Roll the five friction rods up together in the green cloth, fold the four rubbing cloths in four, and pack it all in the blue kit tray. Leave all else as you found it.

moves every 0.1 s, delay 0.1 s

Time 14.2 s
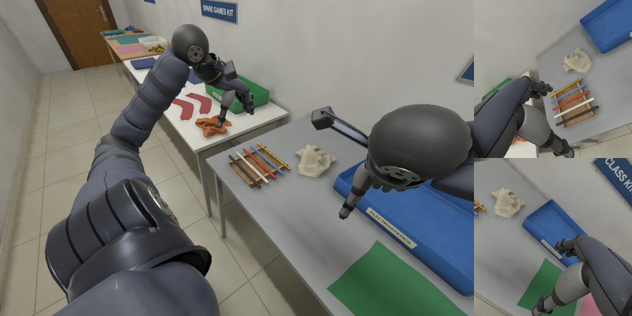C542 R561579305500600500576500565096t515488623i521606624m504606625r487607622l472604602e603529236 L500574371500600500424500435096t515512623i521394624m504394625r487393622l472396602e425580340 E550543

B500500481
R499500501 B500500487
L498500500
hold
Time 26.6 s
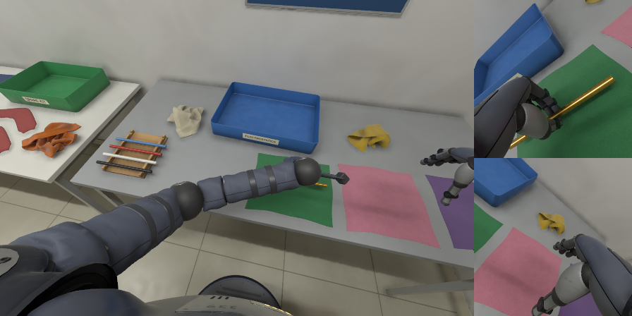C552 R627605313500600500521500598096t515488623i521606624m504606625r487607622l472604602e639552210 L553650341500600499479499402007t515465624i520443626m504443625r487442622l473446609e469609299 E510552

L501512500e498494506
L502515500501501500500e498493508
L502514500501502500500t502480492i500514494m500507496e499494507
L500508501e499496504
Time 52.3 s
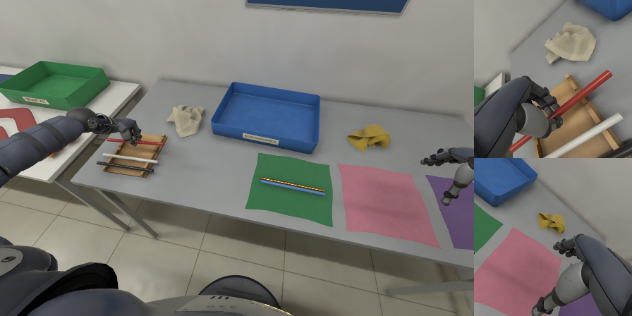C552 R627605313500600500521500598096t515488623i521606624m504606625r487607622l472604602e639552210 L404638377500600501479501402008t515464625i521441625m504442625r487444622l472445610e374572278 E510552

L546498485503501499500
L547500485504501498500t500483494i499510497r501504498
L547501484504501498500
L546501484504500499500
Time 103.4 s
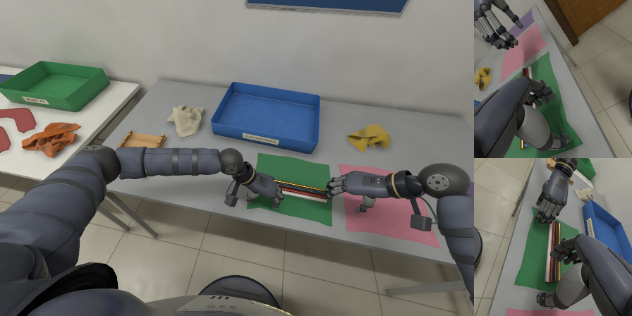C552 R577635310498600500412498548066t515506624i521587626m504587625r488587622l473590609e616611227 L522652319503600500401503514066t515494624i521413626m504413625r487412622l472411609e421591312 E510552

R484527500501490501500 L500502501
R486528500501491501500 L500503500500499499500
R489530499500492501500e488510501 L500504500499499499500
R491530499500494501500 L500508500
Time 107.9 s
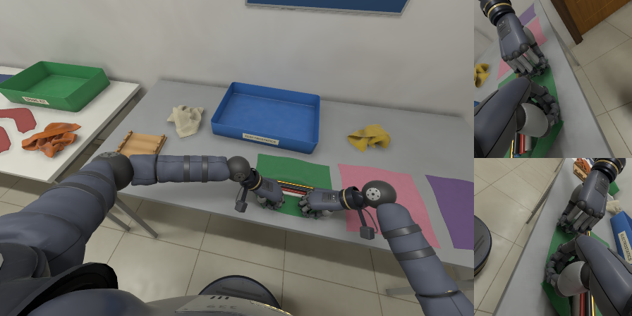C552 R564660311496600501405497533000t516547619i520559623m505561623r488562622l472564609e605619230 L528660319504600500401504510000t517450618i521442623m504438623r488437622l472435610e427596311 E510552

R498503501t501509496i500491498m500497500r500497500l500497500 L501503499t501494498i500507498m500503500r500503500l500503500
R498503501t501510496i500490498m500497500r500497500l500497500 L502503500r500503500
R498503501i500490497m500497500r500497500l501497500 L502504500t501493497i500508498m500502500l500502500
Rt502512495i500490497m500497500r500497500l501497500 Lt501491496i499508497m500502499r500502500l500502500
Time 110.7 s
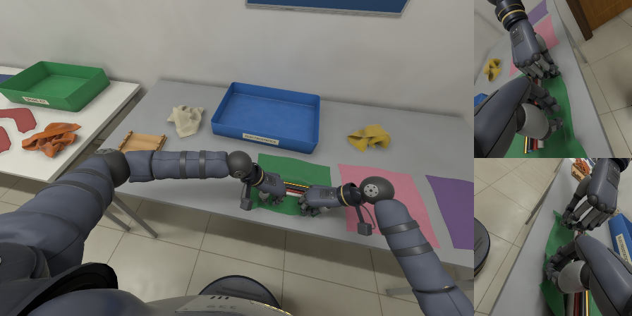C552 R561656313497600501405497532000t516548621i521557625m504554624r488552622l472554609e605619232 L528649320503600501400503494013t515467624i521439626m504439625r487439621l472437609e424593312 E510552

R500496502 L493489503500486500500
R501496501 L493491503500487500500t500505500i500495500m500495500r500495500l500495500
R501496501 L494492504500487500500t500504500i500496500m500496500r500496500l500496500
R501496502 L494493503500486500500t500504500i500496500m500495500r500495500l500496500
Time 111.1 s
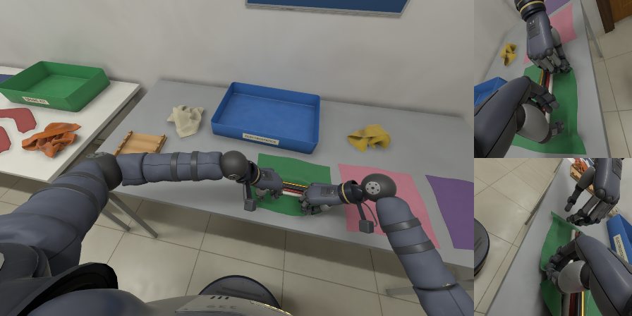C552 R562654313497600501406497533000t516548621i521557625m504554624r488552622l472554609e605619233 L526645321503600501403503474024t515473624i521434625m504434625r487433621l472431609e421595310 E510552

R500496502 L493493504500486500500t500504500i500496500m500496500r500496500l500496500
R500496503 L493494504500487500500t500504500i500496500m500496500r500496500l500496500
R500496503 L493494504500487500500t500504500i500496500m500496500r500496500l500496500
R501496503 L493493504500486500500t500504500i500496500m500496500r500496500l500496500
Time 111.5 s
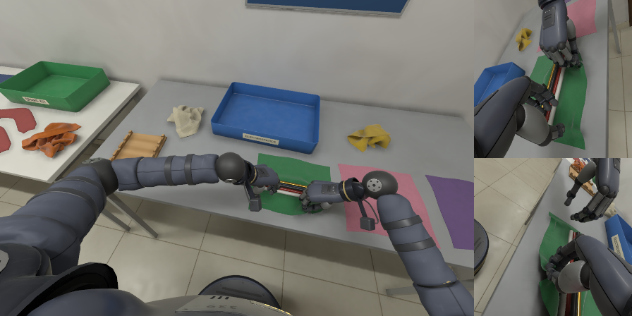C552 R562653315497600501405497533000t516548621i521557625m504554624r488552622l472554609e606618235 L523642323503600502411504455033t515477624i521429625m504429625r487428622l472426609e419597307 E510552

R501496503 L493493504500486500500t500505500i500496500m500496500r500496500l500496500
R501495504 L493494504500487501500i500497500m500497500r500497500l500496500e500502499
R501496505 L493495504500487501500t500504500i500496500m500496500r500496500l500496500e500501499
R501496505 L493495504500487500500t500504500l500497500e501503498
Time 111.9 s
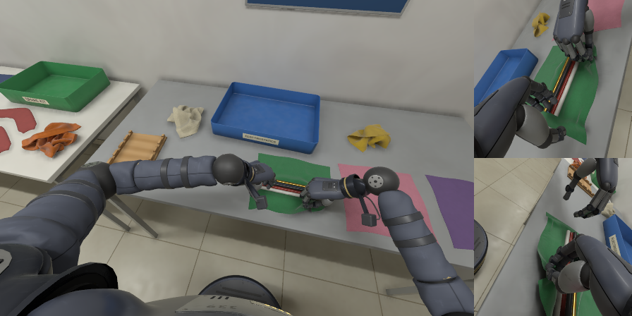C552 R562651316497600501406497533000t516548621i521557625m504554624r488552622l472554609e606618237 L519639325502600502422503437043t514482624i521424625m504424626r487423622l472421609e418599306 E510552

R501496505 L493496504500487500500i500497500m500497500r500497500l500497500e501504497
R500497503 L495498503500490500500
R500498502 L497498502501494500500t501501500
hold
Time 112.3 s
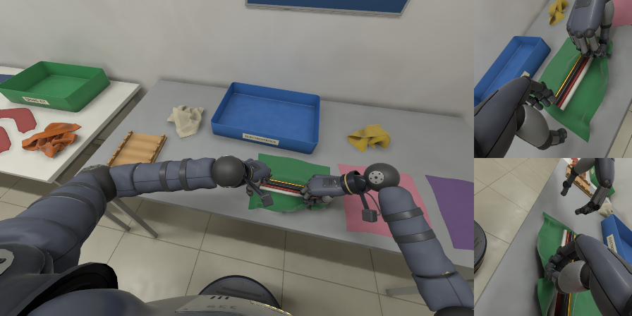C552 R563650318497600500405497533000t516548621i521557625m504554624r488552622l472554609e606618238 L517638326502600503433504426049t515485624i521421625m504421626r487421622l472418609e419600305 E510552

hold
hold
R500499500
R500497502501500500500
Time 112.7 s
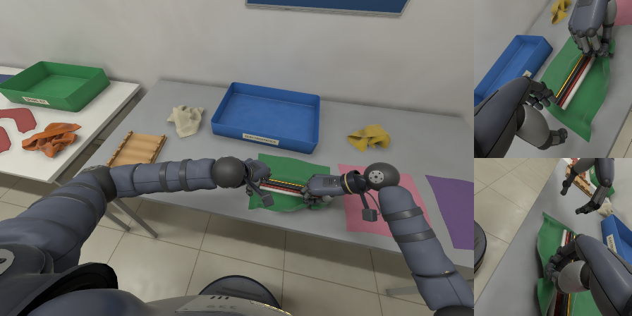C552 R562650318497600500405497532000t516548621i521557625m504554624r488552622l472554609e606618238 L517638326502600503433504426049t515485624i521421625m504421626r487421622l472418609e419600305 E510552

R501494504503500499500
R501492507504500499500
R501491509504501499500
R501492510505501498500
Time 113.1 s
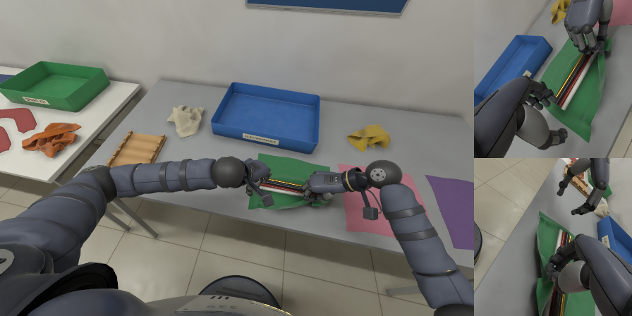C552 R563646321498600505406496533000t516548621i521557625m504554624r488552622l472554609e606617240 L517638326502600503433504426049t515485624i521421625m504421626r487421622l472418609e419600305 E510552

R501494511506500498500
R501496512506500498500
R501498513506500498500
R501499513506500498500
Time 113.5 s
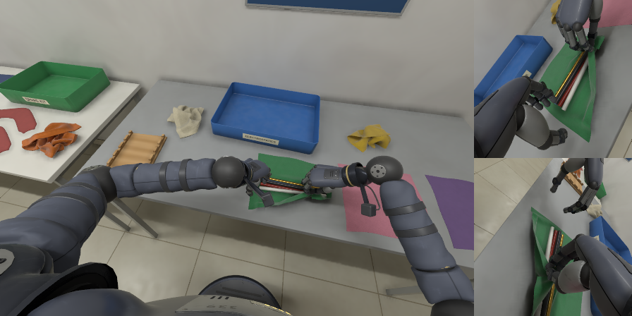C552 R564645327501599514406496533000t516548621i521557625m504554624r488552622l472554609e605617242 L517638326502600503433504426049t515485624i521421625m504421626r487421622l472418609e419600305 E510552

R501499512506501498500
R501499509505501498500
R501499506503500499500l500499500
R501500503
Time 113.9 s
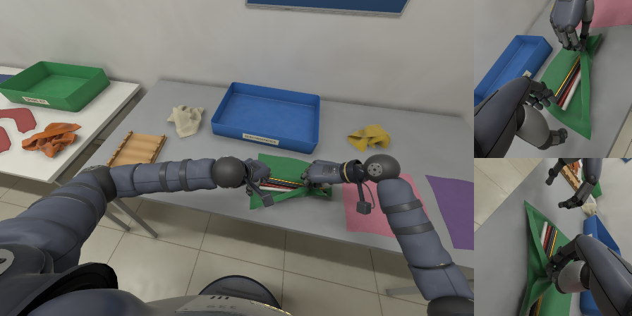C552 R564644331503598521406496533000t516548621i521557625m504554624r488552622l472554609e605617243 L517638326502600503433504426049t515485624i521421625m504421626r487421622l472418609e419600305 E510552

R500500501
hold
hold
hold
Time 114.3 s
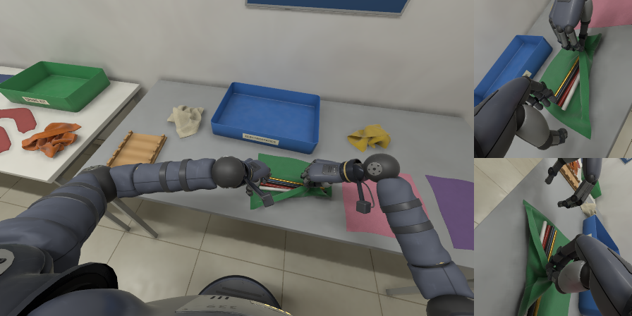C552 R564644331503598521406496533000t516548621i521557625m504554624r488552622l472553609e605617243 L517638326502600503433504426049t515485624i521421625m504421626r487421622l472418609e419600305 E510552

L502500499500495500500
L504501498501491500500
L506502496503487499500
L507503495503484499500i500501500m500501500r500501500l500501500
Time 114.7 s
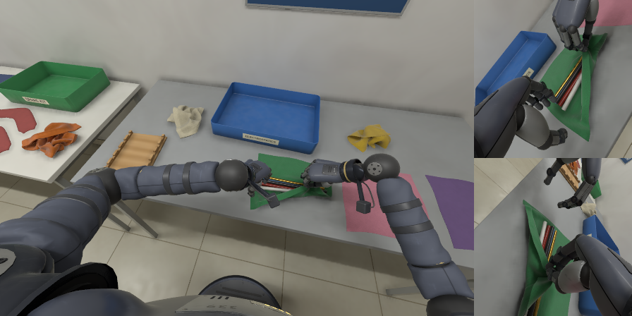C552 R564644331503598521406496533000t516548621i521557625m504554624r488552622l472553609e605617243 L518638326502600505442506419049t515485624i521421625m504421626r487421622l472418609e423604304 E510552

L507504496503483499500
L507505497504483499500t500498500
L508507496504483499500t500499500
L508509496503483499500m500501500l500501500e523513493
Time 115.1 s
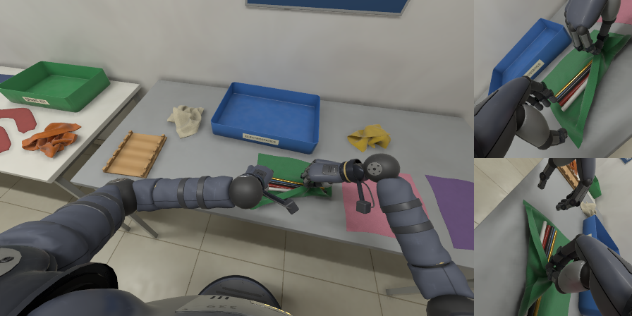C552 R564644331503598521406496533000t516548621i521557625m504554624r488552622l472553609e605617243 L522640324502599511465511407047t515484624i521422625m504422626r487421622l472419609e432611300 E510552

L508510496503483499500
L508511496504484498500t500499500i500501500r500501500
L508515496504485499500
L507518496504487499500
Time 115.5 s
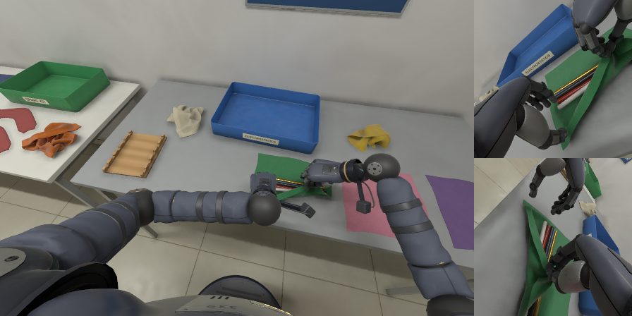C552 R564644331503598521406496533000t516548621i521557625m504554624r488552622l472553609e605617243 L525646323501599516489516402046t515484624i521423625m504423626r487422622l472420609e442616296 E510552

L505522497503491499500
L504525498502494500500
L503520499e505504495
L501513499501498500500e502501498
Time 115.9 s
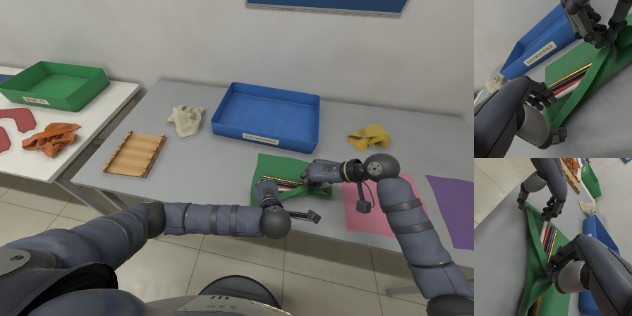C552 R564644331503598521406496533000t516548621i521557625m504554624r488552622l472553609e605617243 L527655322500598520499520402046t515484624i521423625m504423626r487422622l472420609e446619292 E510552

L500505500
hold
hold
hold
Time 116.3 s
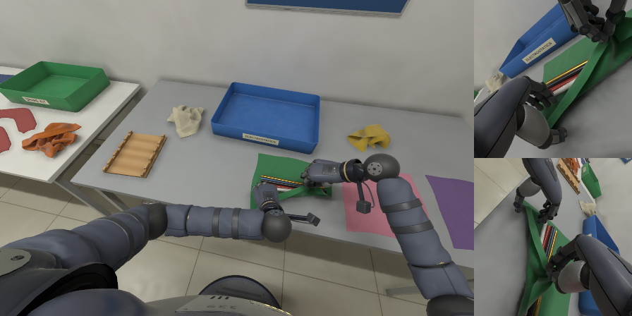C552 R564644331503598521406496533000t516548621i521557625m504554624r488552622l472553609e605617243 L527657322500598520500520402046t515484624i521423625m504423626r487422622l472420609e446620291 E510552

L500500500
hold
hold
L500500500t500499500i500501500m500501500r500503500l500503500
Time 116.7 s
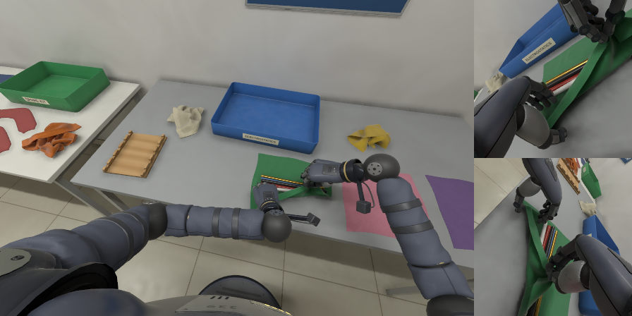C552 R564644331503598521406496533000t516548621i521557625m504554624r488552622l472553609e605617243 L527657322500598520500520402046t515484624i521423625m504423626r487422622l472420609e446620291 E510552

Lt500492499i500505499m500503499
Lt500498500i500501500m500501500
Lt500491499i500505499m500503499
L500500501t499502500i500500501m500501500r500503500l500503500
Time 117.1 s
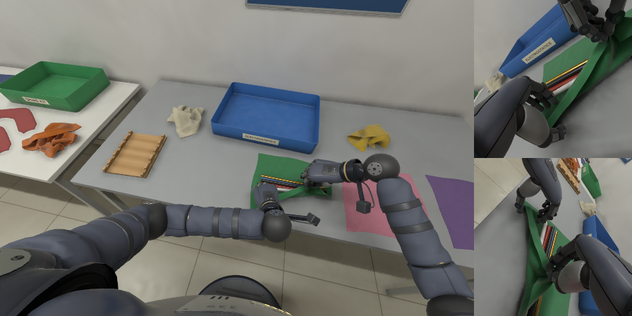C552 R564644331503598521406496533000t516548621i521557625m504554624r488552622l472553609e605617243 L527657322500598520500520402038t516478624i521426625m504425625r487425622l472423609e446620291 E510552

Lt500496500i500503500m500502500
Lt500501501i500501501
Lt500497500i500503500
Lt500491499i500506499m500503500r500503500l500503500
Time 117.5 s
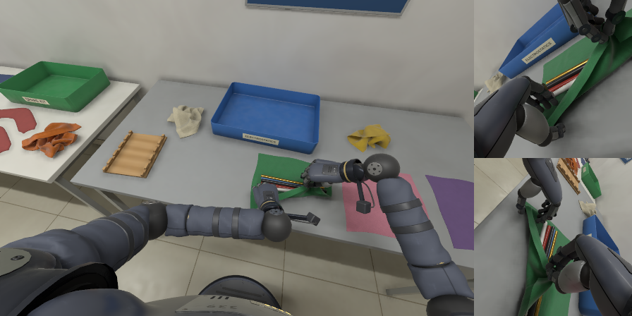C552 R564644331503598521406496533000t516548621i521557625m504554624r488552622l472553609e605617243 L527657322500598520500520402034t515477624i521429626m504427625r487428622l472426609e446620291 E510552

Lt500501500i500502499m500502500
L500500501t500495499i500504499m500502500
Lt500503501i500499501m500502501
Lt500499501i500502501m500504501r500503500l501503500
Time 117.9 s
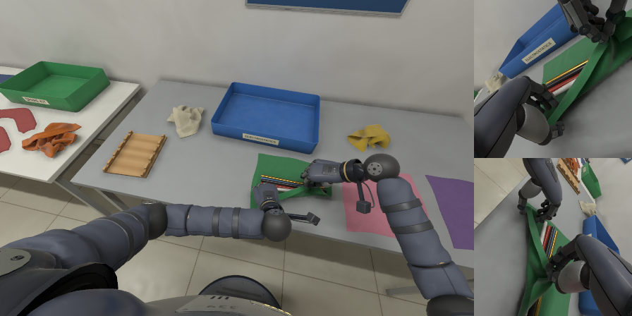C552 R564644331503598521406496533000t516548621i521557625m504554624r488552622l472553609e605617243 L527657323500598520500520402026t515472624i521433625m504429625r487431622l472428609e446620291 E510552

Lt500502501i500499501m500502500
Lt500493499i500504499m500502499
Lt500499500i500501500m500502500l500501500
Lt500499500i500501500m500501500r500503500l500504500
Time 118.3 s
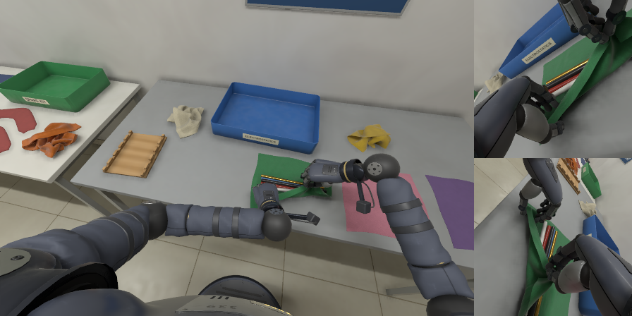C552 R564644331503598521406496533000t516548621i521557625m504554624r488552622l472553609e605617243 L527657323500598520500520402021t515470624i521435625m504433625r488433622l473431609e446620291 E510552

L500500501t500494498i500504499m500502499r500506500l500506500
Lt500499500i500501500m500501500r500504500l500504500
Lt501493498i500504499m500503499r500503500l500503500
Lt501487496i500507498m500504499
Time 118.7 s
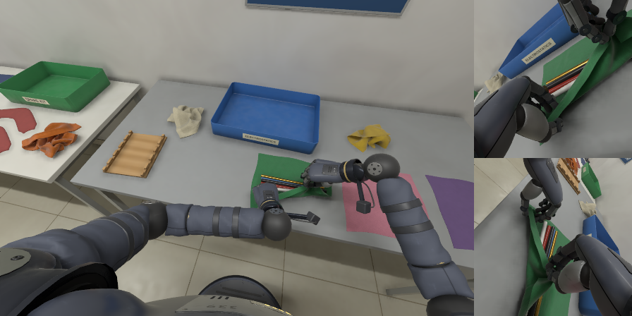C552 R564644331503598521406496533000t516548621i521557625m504554624r488552622l472553609e605617243 L527657323500598520500520402016t515467623i521437625m504435625r488438622l473437609e446619291 E510552

Lt502482494i500510497m500506498r500502500l500502500
hold
Li500505499m500503500r500502500l500502500
Lm500502500r500502500l500502500
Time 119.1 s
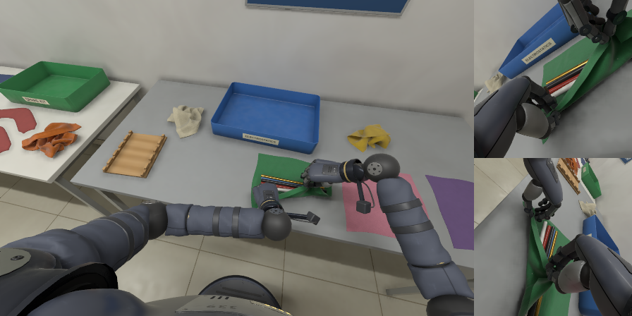C552 R564644331503598521406496533000t516548621i521557625m504554624r488552622l472553609e605617243 L527657323500598520500520402000t516455620i521442624m504441623r488440622l473439609e446619291 E510552

L500500501t501493497i499507498m500502500r500502500l500502500
Lt501492498m500503500r500503500l500502500
L500499501t501492498i499508498l500502500
Lt501492497r500502500l500502500
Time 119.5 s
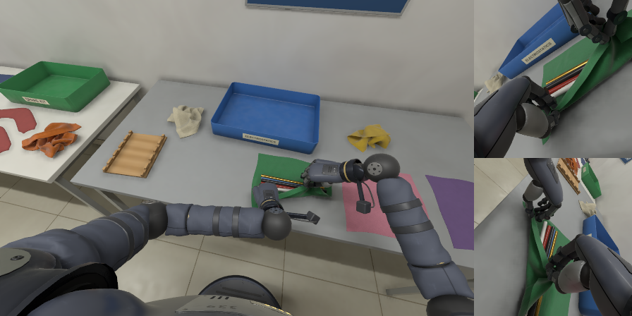C552 R564644331503598521406496533000t516548621i521557625m504554624r488552622l472553609e605617243 L527657323500598520500520402000t516454620i520442624m504442624r488444622l472441609e446619292 E510552

Lt501491496i500510497m500503499r500502500l500502500
L500500500r500502500l500502500
Lm500503499
Lt502490496r500501500l500501500
Li499510496m501503499
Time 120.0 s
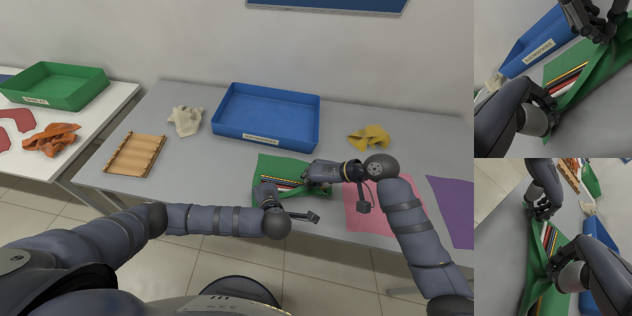C552 R564644331503598521406496533000t516548621i521557625m504554624r488552622l472553609e605617243 L527657323500598520500520402000t515454620i521443625m504443624r488446622l472444609e446619292 E510552

Lr500501500l500501500
L500500500m500504499
hold
Lt502490496
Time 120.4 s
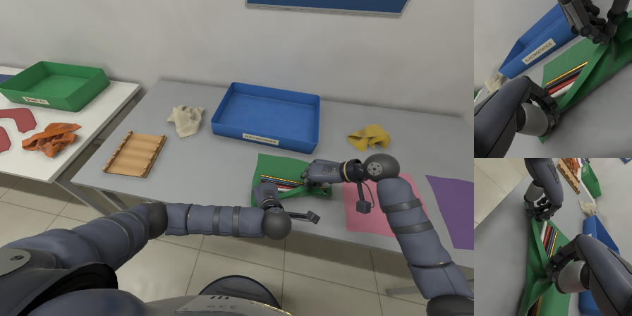C552 R564644331503598521406496533000t516548621i521557625m504554624r488552622l472553609e605617243 L527657323500598520500520402000t515453621i521443625m504444624r488447622l472445609e446619292 E510552

Li500511496
hold
Lr500501500l500501500
hold
Lm501504498
L500498500500501500500
R500500500 L499494501499503500500
R501500500 L499490504497505500500
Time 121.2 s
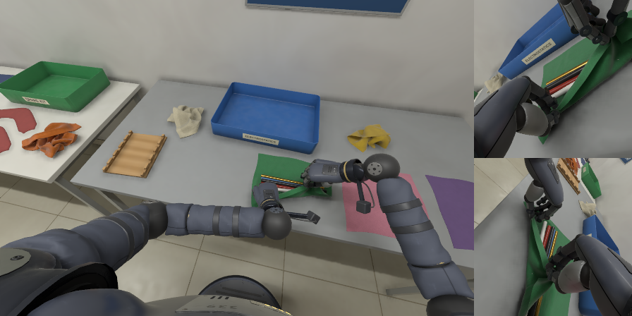C552 R564644331503598521406496533000t516548621i521557625m504554624r488552622l472553609e605617243 L527656323500598520499520402000t515453621i521443625m504444624r488448622l472446609e446619292 E510552

R501501501 L499488506496507500500
R502501501499501500500 L499487507495508500500
R501500501497501500500 L500487508495508501500
R502500501496502501500 L500489510495508501500
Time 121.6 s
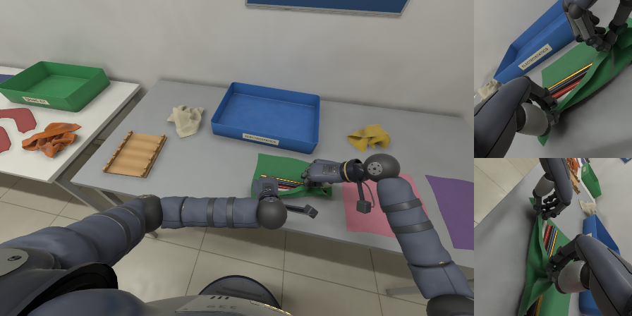C552 R565645332503598520406496534000t516548621i521557625m504554624r488552622l472553609e605617244 L527651326501599514489514402000t515453621i521443625m504444624r488448622l472446609e443616296 E510552

R502500502495502502500 L501490512495509501500
R502500502495502502500 L501492513495509501500
R501500502495502502500 L501495514495508501500
R501501502495503502500 L502498514495508501500e496489512
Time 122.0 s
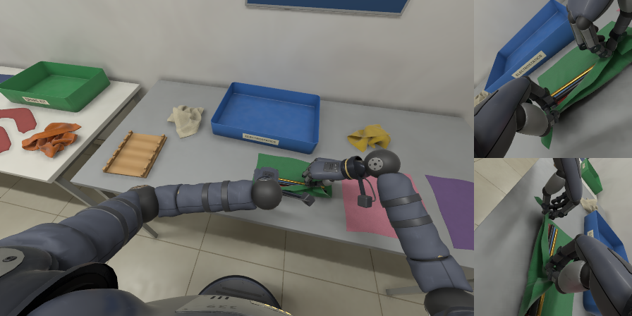C552 R566645332501599513407497537000t516548621i521557625m504554624r488552622l472553609e604616246 L528647331501600506476506403000t515453621i521443625m504444624r488448622l472446609e440612301 E510552

R502501503495502502500 L502499515494508501500
R502501504495501502500 L502499515494508502500
R503501504496502502500 L503499515494507502500
R502502503496502501500 L503499514494506502500
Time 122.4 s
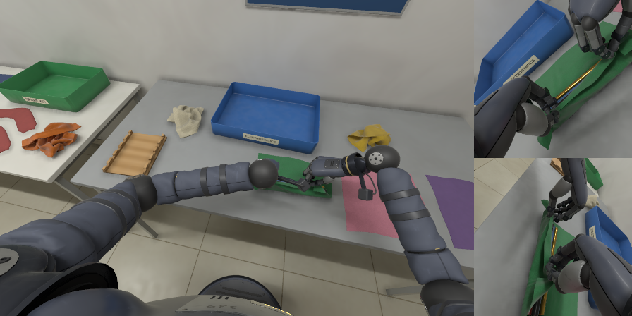C552 R566645333498600505408497539000t516548621i521557625m504554624r488552622l472553609e604616249 L528647337499600497464497407000t515453621i521443625m504444624r488448622l472446609e440607305 E510552

R502501502497501501500 L502500509496505501500
R501500502 L501500505498503500500
L500500502
hold
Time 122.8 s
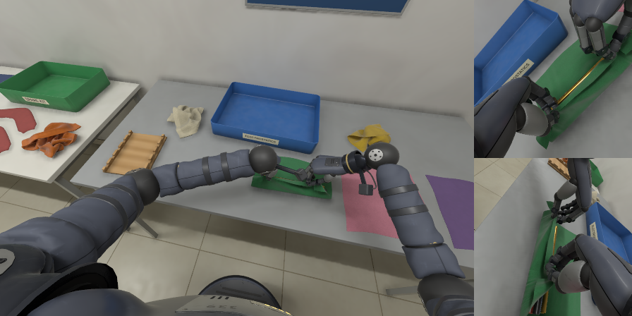C552 R567646334497600502409497541000t516548621i521557625m504554624r488552622l472553609e603615251 L529647340497600492459491409000t515453621i521443625m504444624r488448622l472446609e441605307 E510552

hold
hold
hold
hold
